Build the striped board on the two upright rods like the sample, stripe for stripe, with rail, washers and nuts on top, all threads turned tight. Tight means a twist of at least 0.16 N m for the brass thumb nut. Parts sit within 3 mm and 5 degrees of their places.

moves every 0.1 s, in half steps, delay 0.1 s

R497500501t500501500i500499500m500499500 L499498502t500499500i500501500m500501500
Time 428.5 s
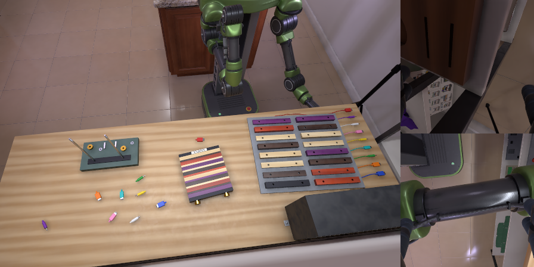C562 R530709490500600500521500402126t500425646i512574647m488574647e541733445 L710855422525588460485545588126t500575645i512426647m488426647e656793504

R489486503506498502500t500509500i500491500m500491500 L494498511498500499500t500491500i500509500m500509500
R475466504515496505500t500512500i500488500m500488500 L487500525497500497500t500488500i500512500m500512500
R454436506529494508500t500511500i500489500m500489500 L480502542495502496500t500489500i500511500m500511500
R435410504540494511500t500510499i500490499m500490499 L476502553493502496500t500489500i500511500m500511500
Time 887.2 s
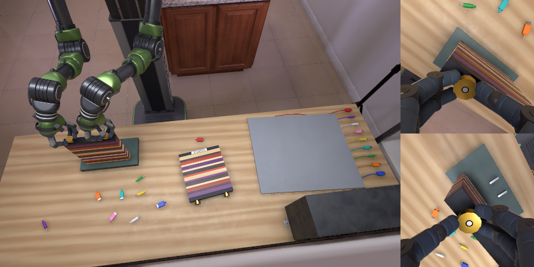C562 R368702349501600501547499588018t500483643i512517645m488518646e362677445 L403702353501600501417501444018t500518643i512484646m488482646e445668443

R503498503499632502500t500522490i500482493m500480492 L501500503499632502500m500513495
R501498503499634502500m500481492 L501498503499634502500
R501498503499610502500 L501498503501610503500t500486494i500513495m500512495
R502498501501568503500 L501498504501566503500t500484493i500515494m500513495
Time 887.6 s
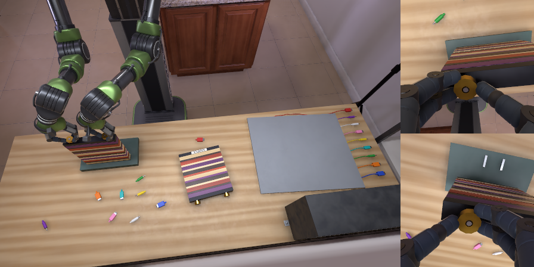C562 R368702349501600500595499530017t500483643i512516646m488517646e366672437 L403702353501600500402501518018t500518644i512484646m488482646e445661434

R502498501501530503500 L503498505501528503500t500486495i500513496m500511496
R501498503 L503498505i500513495m500512496
Lt500484493i500515494m500514495
Lt500481492i500517493m500516494
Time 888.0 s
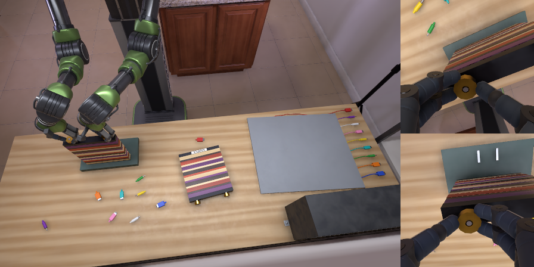C562 R368702349500600500600500510017t500483643i512516646m488517646e367668433 L403702354499600500407499538018t500518644i512484646m488482646e444657430

Lt500479490i500519492m500517493
Li500518492
R502498501500498500500t500511496i500491497m500491497 Lt500490496i500509497m500509497
R502498501500496500500t500499500i500499500m500499500 L503498503500494500500t500501500i500500501m500500501
R502498501500488500500t500499500i500501500m500501500 L503498503500486500500t500502500i500498500m500498500
R502498501500478500500t500499500i500501500m500502500 L501498503500476500500t500502500m500498500
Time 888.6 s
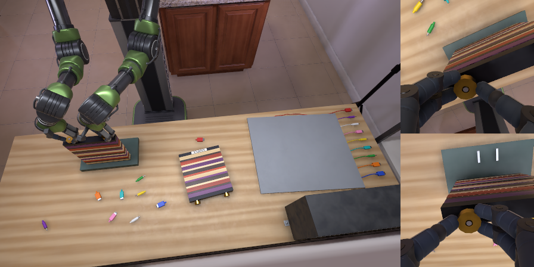C562 R368702349500600500599500511019t500482643i512517646m488518646e367668433 L403702354500600501407499537019t500519643i512483646m488482646e444657430

R502500501500450500500m500501500 L501500503498450499500
R502500501498414499500 L502500501499414497500
R501500503498386499500 L502500501499384497500
R501498504498370499500i500499499 L501498503500370500500t500499500
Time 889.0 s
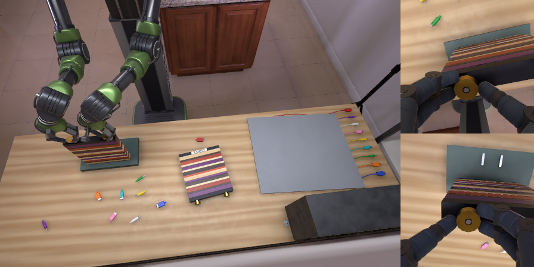C562 R369702349501600501593499536023t500480644i512519646m488520646e366671436 L403702353500600500401500511023t500521644i512482646m488480646e445661434

R501496504497366501500t500501499 L501496503497366501500
R501496503497364501500 L501496503497364501500t500498500
R502498501496388501500t500502499 L500498500497388501500
R501498498496432499500 L500498500497432501500
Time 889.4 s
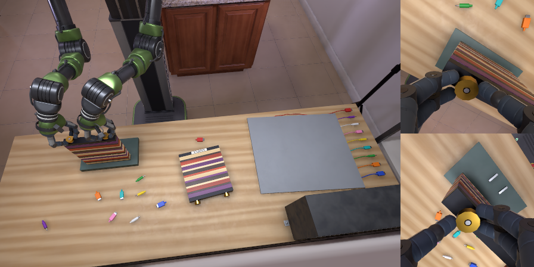C562 R369702349500600501540499592023t500479643i512519646m488520646e362677445 L404702353501600501422501437023t500521644i512482646m488480646e445668443

hold
R502498501500492500500
R501498503t500502500i500499500 L501498503500498500500t500501500
hold
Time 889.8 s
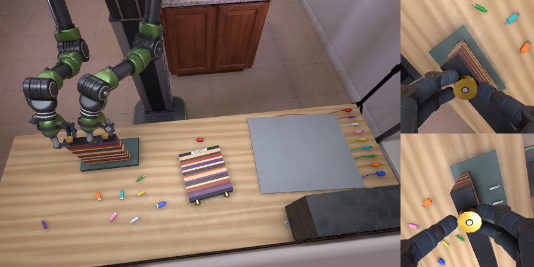C562 R369702349500600500511500599022t500481643i512520646m488520646e360678447 L404702353500600500444500417023t500520644i512481646m488479646e444670445

Rt500501500i500498500
Rt500499501m500498499 Lt500499501i500499500
R501498503500504500500t500507498i500492498m500491497 L499498502500504500500m500499500
R501498503500510500500t500516494i500486495m500485495 L499498502500510500500t500498501
R501498503500522500500t500519492i500484494m500483494 L501498503500522500500t500497501
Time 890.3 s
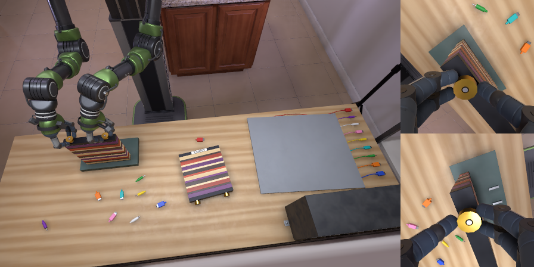C562 R369702349500600500511500599021t500481644i512519646m488519646e360678447 L404702353500600500444500417023t500520645i512481646m488479646e444670445

R499498502500540500500t500520492i500484494m500483494 L501500504500538500500t500497499i500504499m500504499
R499498502500572500500i500483494m500483494 L501500504500570500500t500489496i500510497m500511497
R501498504500602500500t500520491 L501500504500602500500
R501498504499622502500i500482493m500481493 L501498504499622502500t500488495i500509497m500510497
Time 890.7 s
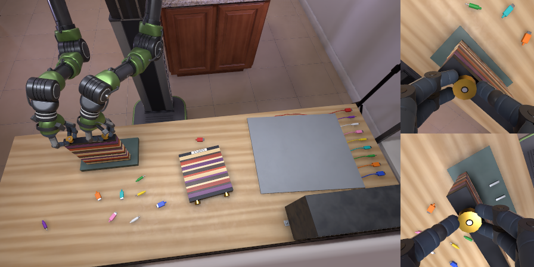C562 R369702349501600501533499594018t500483643i512518646m488518646e361677446 L403702353501600500428501431020t500518645i512482646m488480646e445669444

R501498503499630502500t500521490i500481492m500480492 L501498503499630502500t500486494i500509497m500511496
R501498503499632502500 L501498503501632503500t500484493i500510496m500513496
R501498503499626502500 L503498503501626503500t500483492i500512496m500515495
R501498503501588503500 L503496505501590503500t500481491i500514495m500516494
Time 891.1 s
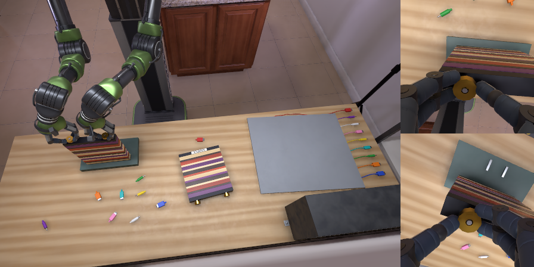C562 R368702349501600500588499547017t500483643i512517646m488517646e365672438 L403702353501600500400501498018t500517644i512483645m488481646e445662435

R501498503501546503500 Lt500480490m500517493
Li500514494
R501498504500504500500 L503496503500504500500
Lt500480490i500515494
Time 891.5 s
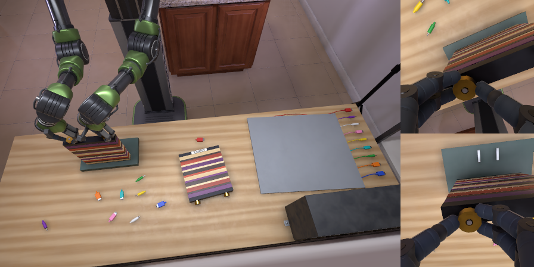C562 R368702349500600500599500510017t500483643i512517646m488517646e367668433 L403702353500600500407500537017t500517644i512484645m488481646e444657430

R501498503 L503496503
hold
Lt500479490m500518493
Rt500516493i500486495m500486495 Lt500484493i500511496m500514495
R503498503500496500500t500506498i500495499m500495499 L505496504500496500500t500494498i500504499m500505499
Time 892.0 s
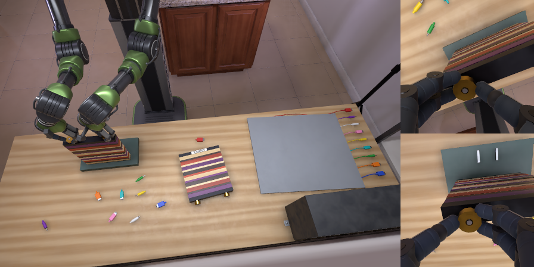C562 R368702349501600500600499510017t500483643i512517646m488517646e367668433 L403702354500600500407500538017t500517644i512484645m488481646e444657430

R503498503500492500500t500499500i500501500m500501500 L505496504500492500500t500501500i500499500m500499500
R501498503500482500500t500498500i500502500m500502500 L503496503500482500500t500502500i500498500m500498500
R501498503499468502500 L503498503500466500500
R502498501500434500500 L504500501500432500500
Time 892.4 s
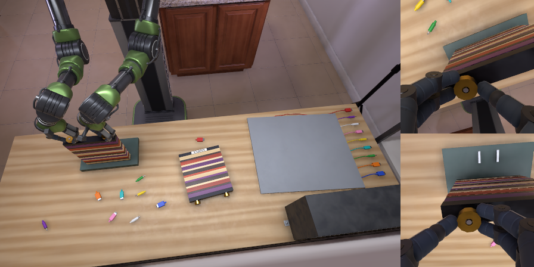C562 R368702349501600500599499516022t500480644i512520646m488519646e367669433 L403702353500600500405500531022t500520644i512482646m488480646e444657430

R503500503498400499500 L502500501500398500500
R501498503498376499500t500501500 L501498503500376500500t500498500m500501500
R501498503497366501500 L501498503498366499500t500498499
R502496501497364501500 L501498503498364499500t500497499
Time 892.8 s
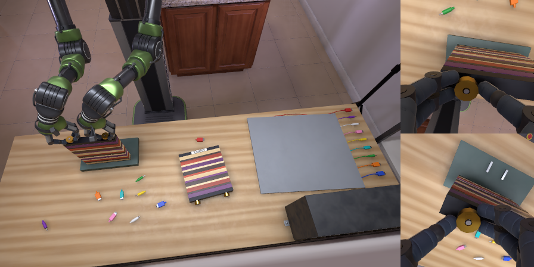C562 R369702349501600501573499568023t500480644i512520646m488520646e365674440 L404702353501600501404501473023t500521644i512482645m488480646e446664437

R502498501498372499500t500502499 L502498501497372501500
R502498501496410499500 L500498500497410501500
R502498501496452499500t500503499 L499498502497452501500
R501498503
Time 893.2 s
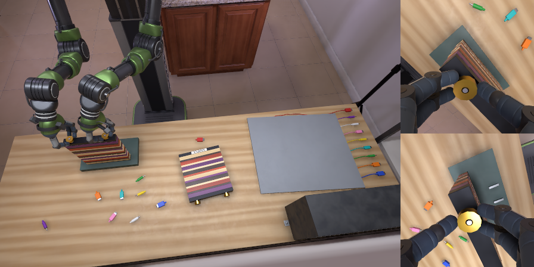C562 R369702349500600500515500599023t500480643i512520646m488520646e360677446 L404702353500600500441500419022t500519644i512482645m488479646e444670445

Ri500499500
Rm500499500 L501498503
hold
R501498503500504500500t500505499i500493498m500494498 L501498503500502500500t500494499i500505499m500506499
R501498503500506500500t500514495i500486495m500486495 L501498503500506500500t500485494i500512496m500514495
